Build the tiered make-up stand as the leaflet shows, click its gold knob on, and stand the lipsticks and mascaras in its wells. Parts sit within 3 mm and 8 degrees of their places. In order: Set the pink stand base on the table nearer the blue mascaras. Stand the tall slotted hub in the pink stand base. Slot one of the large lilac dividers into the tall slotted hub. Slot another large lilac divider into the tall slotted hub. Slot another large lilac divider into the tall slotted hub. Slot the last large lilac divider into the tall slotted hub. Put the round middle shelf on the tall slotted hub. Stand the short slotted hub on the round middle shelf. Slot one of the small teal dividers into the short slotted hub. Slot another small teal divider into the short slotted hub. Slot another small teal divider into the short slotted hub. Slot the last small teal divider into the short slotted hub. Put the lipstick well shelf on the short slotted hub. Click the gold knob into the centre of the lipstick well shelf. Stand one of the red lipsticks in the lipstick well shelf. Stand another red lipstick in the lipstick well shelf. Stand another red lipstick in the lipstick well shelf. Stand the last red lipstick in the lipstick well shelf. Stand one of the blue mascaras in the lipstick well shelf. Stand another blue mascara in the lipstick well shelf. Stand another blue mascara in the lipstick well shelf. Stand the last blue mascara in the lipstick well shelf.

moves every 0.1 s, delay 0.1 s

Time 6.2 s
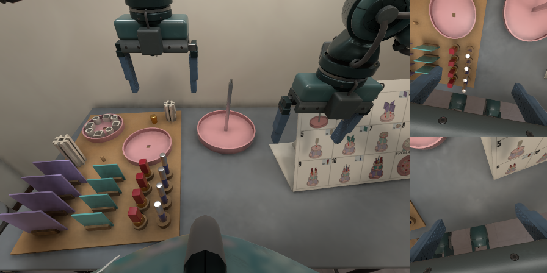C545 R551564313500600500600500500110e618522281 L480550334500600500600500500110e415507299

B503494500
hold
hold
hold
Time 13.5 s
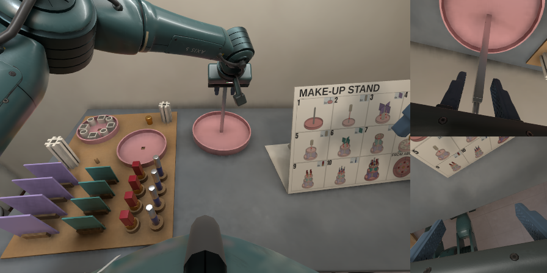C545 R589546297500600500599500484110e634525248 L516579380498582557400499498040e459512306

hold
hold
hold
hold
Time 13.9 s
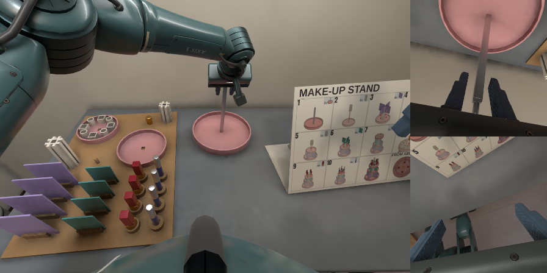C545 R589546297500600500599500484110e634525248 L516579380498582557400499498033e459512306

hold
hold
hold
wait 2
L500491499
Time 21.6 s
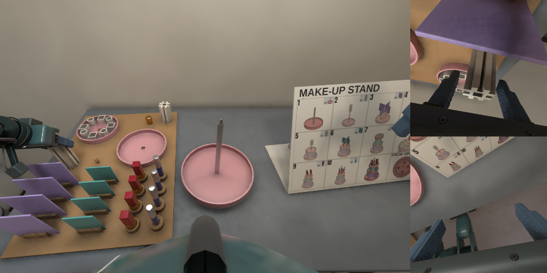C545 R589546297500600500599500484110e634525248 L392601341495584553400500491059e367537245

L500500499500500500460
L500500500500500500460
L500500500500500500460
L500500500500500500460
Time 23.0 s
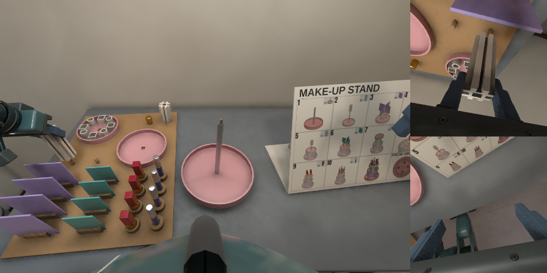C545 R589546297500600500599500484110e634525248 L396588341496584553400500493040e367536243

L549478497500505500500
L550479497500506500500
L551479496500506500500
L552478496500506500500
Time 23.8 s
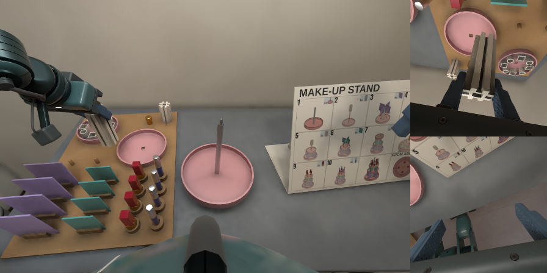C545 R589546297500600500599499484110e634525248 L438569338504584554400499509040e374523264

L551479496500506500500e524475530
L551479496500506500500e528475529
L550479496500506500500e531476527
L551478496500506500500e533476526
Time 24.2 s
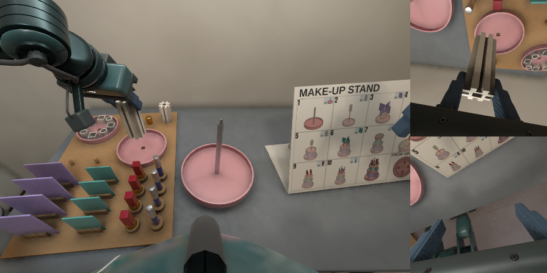C545 R589546297500600500599500484110e634525248 L457561337508584553401499516040e384513277

L551479496500506500500e535478524
L551478496500506499500e537479521
L550478496500506499500e538481518
L550478496500506500500e539482515
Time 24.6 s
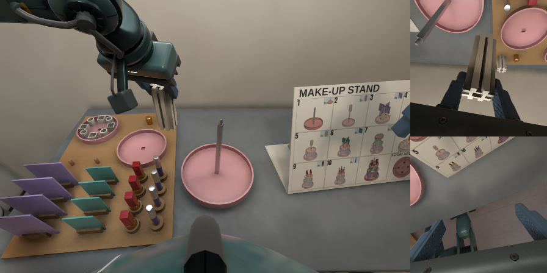C545 R589546297500600500599500484110e634525248 L479552335512584552403499524040e400503287

L550479495500506500500e541484513
L549480496500506499500e540485511
L542483496501505499500e535489508
L534488497501504499500e529493506
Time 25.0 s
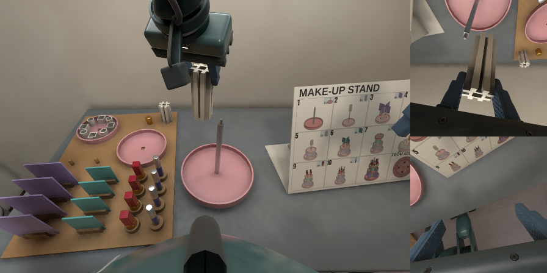C545 R589546297500600500599500484110e634525248 L500543333517585550405499532040e417496293

L521498498500502500500
L510506500500501500500
L503507500
hold
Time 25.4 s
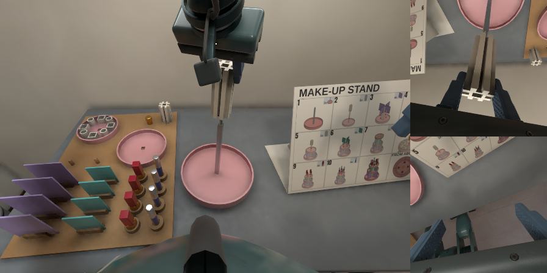C545 R589546297500600500599500484110e634525248 L510542332519584550407499536040e426494295

hold
L500500500
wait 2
L500504501
L500509501500500499500
L500512501
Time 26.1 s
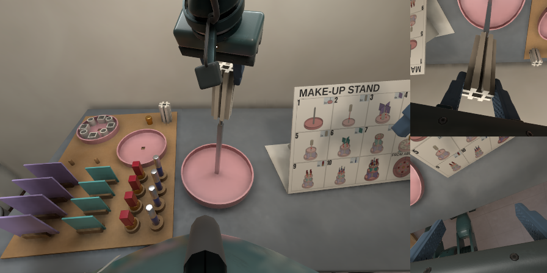C545 R589546297500600500599500484110e634525248 L511543333519584550407499536040e426494296

L500512500
L500512500
L500511500
L500508500
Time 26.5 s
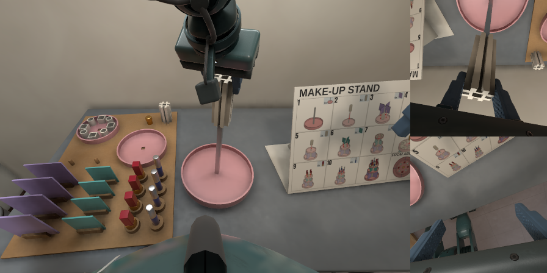C545 R589546297500600500599500484110e634525248 L511548333520584550407500536040e425497297

L500506500
L500505500
L500505500
L500503500
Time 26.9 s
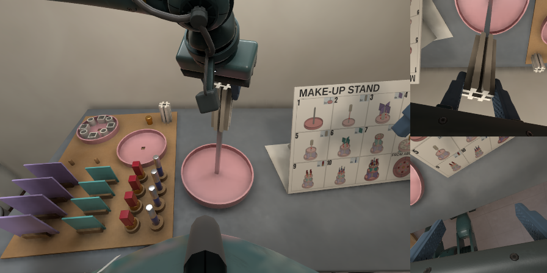C545 R589546297500600500599500484110e634525248 L511551333520584550407500536040e425498298

L500501500
hold
L500500500
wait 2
L500507500
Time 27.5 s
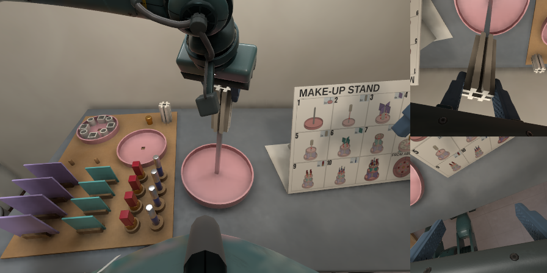C545 R589546297500600500599500484110e634525248 L511552333520584550407500536040e425498298

L500515500
L500524500
L499528500
L500530500e504509506
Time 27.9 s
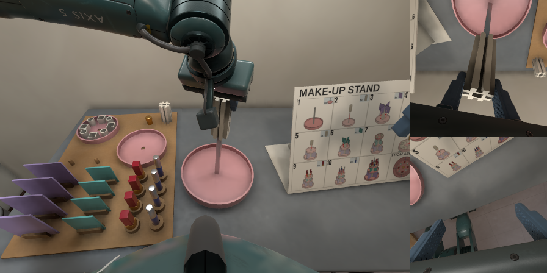C545 R589546297500600500599500484110e634525248 L510560333519584550407500536040e426500299

L500529500
L500529500
L500530500
L500530500
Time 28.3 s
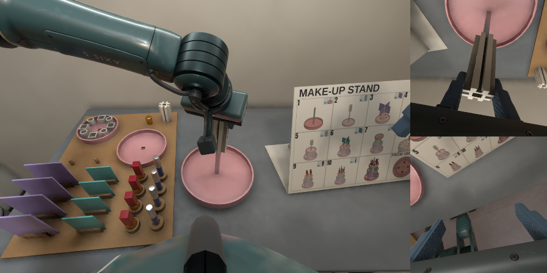C545 R589546297500600500599500484110e634525248 L510572333520584550407500536040e427505302

L500529500
L500529500
L500530500e507513506
L500530500
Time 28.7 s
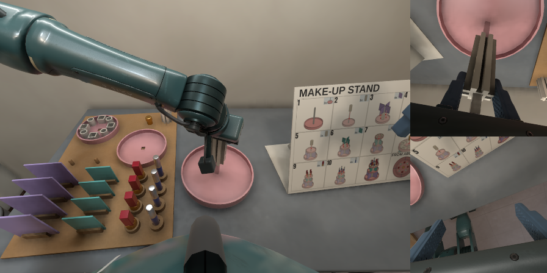C545 R589546297500600500599500484110e634525248 L510584333520584550407500536040e429512306

L500528500
L500524501
L500519500
L500513500
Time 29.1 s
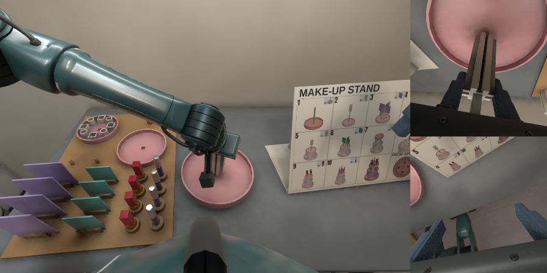C545 R589546297500600500599500484110e634525248 L510597333520584550407500536040e431518308

L500508500
hold
hold
L500501500
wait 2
L500501500500500500518
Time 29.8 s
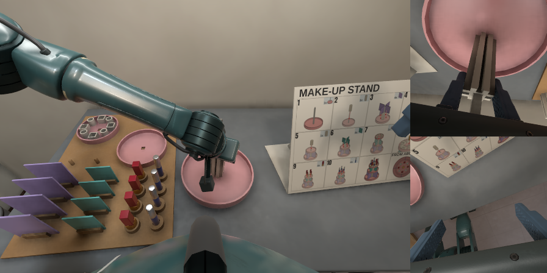C545 R589546297500600500599500484110e634525248 L511599333520584550407500536040e432521309

hold
hold
hold
hold
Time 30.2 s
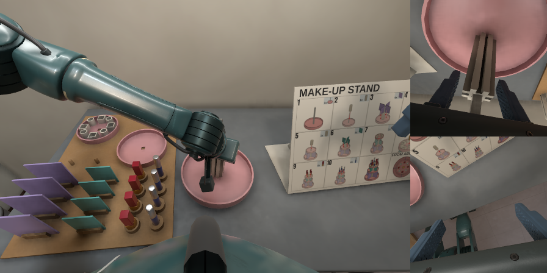C545 R589546297500600500599500484110e634525248 L511600333520584550407500536058e432521309

hold
L500494500
L500484500
L500472500e497480494
L500462500e495474491
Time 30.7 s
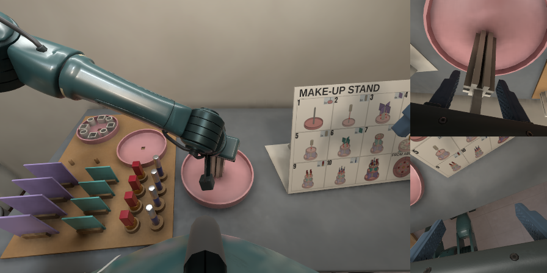C545 R589546297500600500599500484110e634525248 L510597333520584550407500536058e431519308

L500456500e493474490
L500454500e492476489
L498454500e491477488
L494454500499502501500e487479487
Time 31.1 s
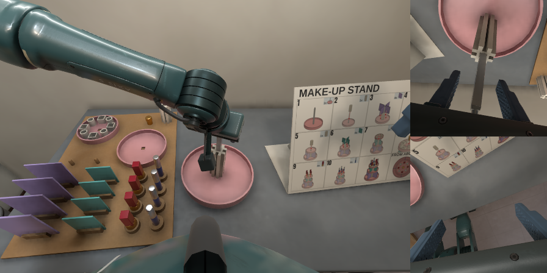C545 R589546297500600500599500484110e634525248 L510582333520584550407500536058e428509304

L485457499498504501497
L474463497496508502500
L463477495495511503496
L454492495494513503500
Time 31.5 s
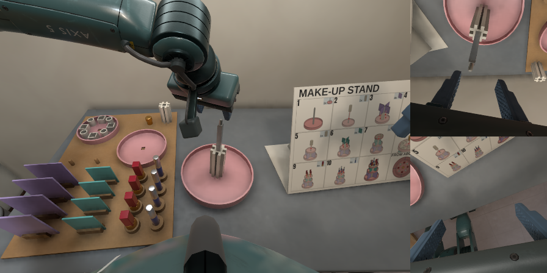C545 R589547297500600500599500484110e634525248 L504561332521586546409500542055e419502298

L448506494493515504496
L446513494493516505500
L447517494493516505497e457522475
L446517494494516506500e462520473
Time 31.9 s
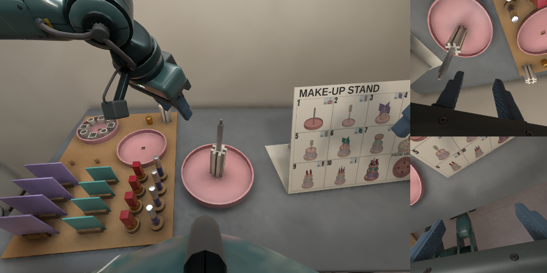C545 R589546297500600500599500484110e634525248 L483561329525591533420500560047e398509289

L447517494495515506496e467520473
L446517493494516507500e471519473
L445517494494516507496
L446516495495515507500
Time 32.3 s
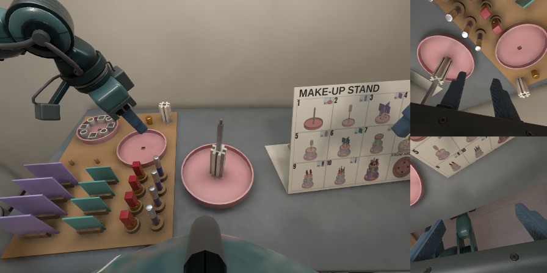C545 R589546297500600500599500484110e634525248 L460569326523595519436500577040e383518278

L445517494496516507496
L445517494496516508500
L445516495497515508496
L445516495497515508500
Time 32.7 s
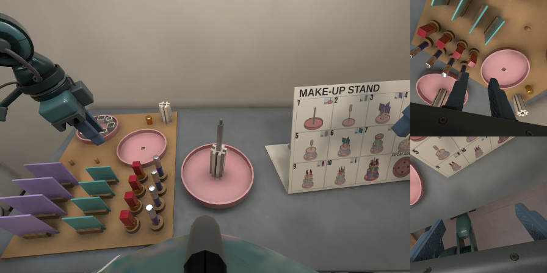C545 R589546297500600500599500484110e634525248 L437576324517598508455501589032e375526267

L445516495497516508497e491508479
L444517496498516509500
L448515497499515508497
L455514496499513507500
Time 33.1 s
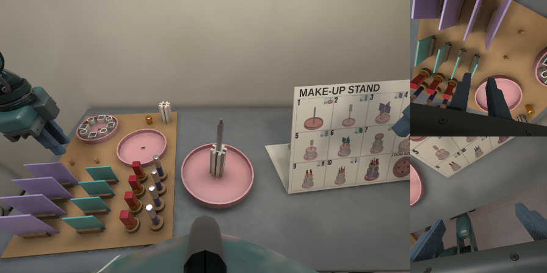C545 R589546297500600500599500484110e634525248 L413582322507600501477500597025e370530257

L466514497499510506500
L481515499
L493512500500502502500
L498506500
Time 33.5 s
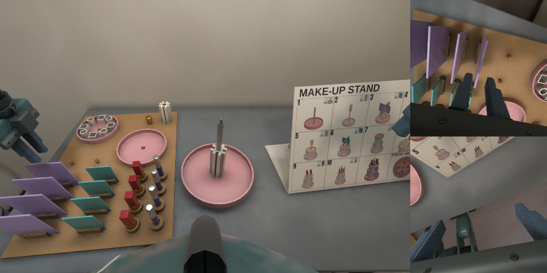C545 R589546297500600500599500484110e634525248 L399589320500600499491501600022e369533252

hold
hold
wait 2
L500508500500500499500
L500516500
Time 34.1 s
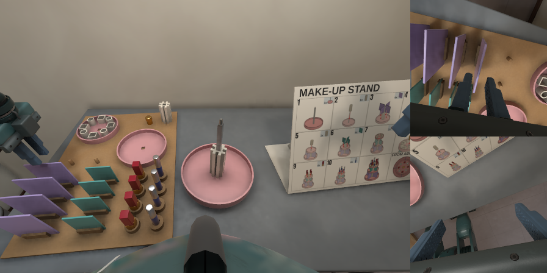C545 R589546297500600500599500484110e634525248 L398590320499600499492501600022e368534252

L500522500
L500523500
L500520500
L500513500
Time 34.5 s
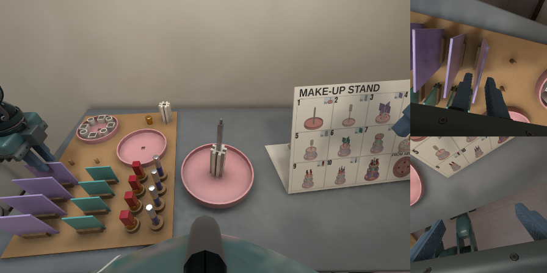C545 R589546297500600500599500484110e634525248 L399597320500600499492501600022e368535252

L500507500
hold
hold
L500499500500500500478
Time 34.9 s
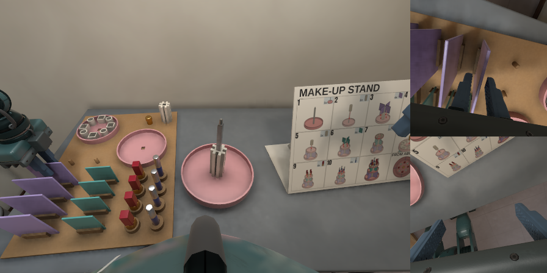C545 R589546297500600500599500484110e634525248 L398602320500600499492501600022e369536253

hold
hold
hold
hold
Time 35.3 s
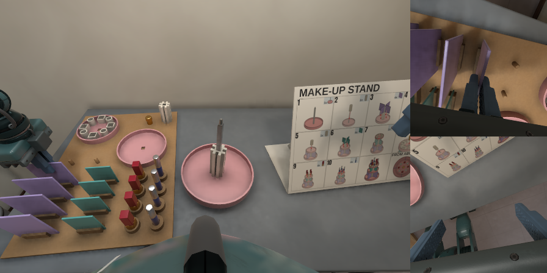C545 R589546297500600500599500484110e634525248 L398602320500600499492501600004e369536253

hold
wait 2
L500490500
L500478500
L503468500
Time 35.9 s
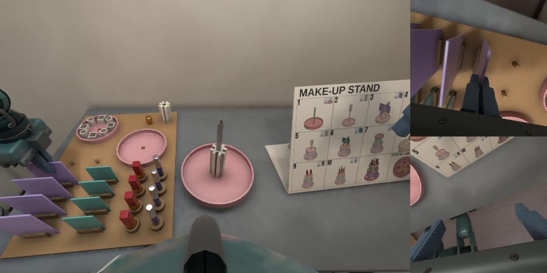C545 R589546297500600500599500484110e634525248 L398601320500600499492501600003e369535252

L507463500500501500500e501491501
L516462500500502500500e503487507
L527463500500503500500
L539470501499504500500
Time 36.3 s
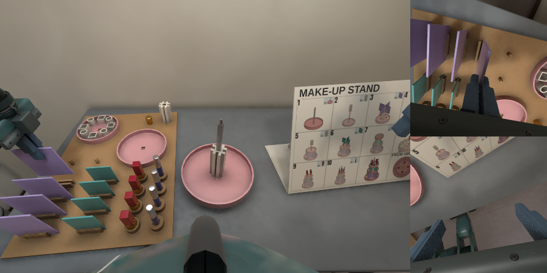C545 R589546297500600500599500484110e634525248 L402586320500600500493500600003e369532253

L547475502500505500500
L551478502500505500500
L552479501500505500500
L552479502500505500500
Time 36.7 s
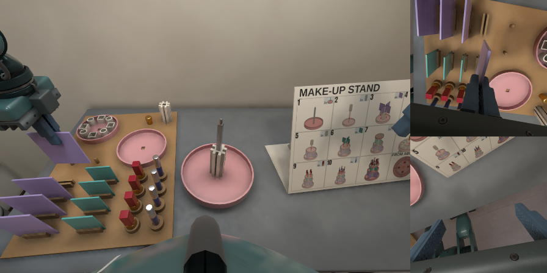C545 R589546297500600500599500484110e634525248 L420574321500600500500500600003e373525263

L551479502500505499500e523478531
L551479502500506499500e526477530
L552479501500506499500e530478530
L553479501500505500500e534479530
